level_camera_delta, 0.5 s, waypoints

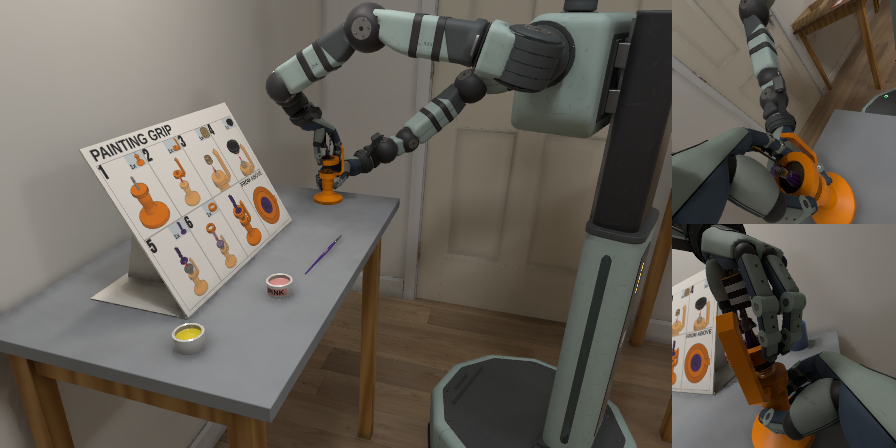R -18 416 1222, -35 41 -84, -93 -5 36, 25, tips 13 21 105, 17 58 105, 4 57 105, -10 56 102. L -19 346 1219, 13 99 -10, -64 1 -77, 49, tips 14 -8 105, 20 -69 106, 6 -69 105, -8 -34 50. Base. Camera 1258, 0 40 92, 100 0 0

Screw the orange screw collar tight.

R501504500500500498485t500513497i501492498m500496499r499500500 L498500499501520501485t498488499i500506500m500507499r500499498 B501501501
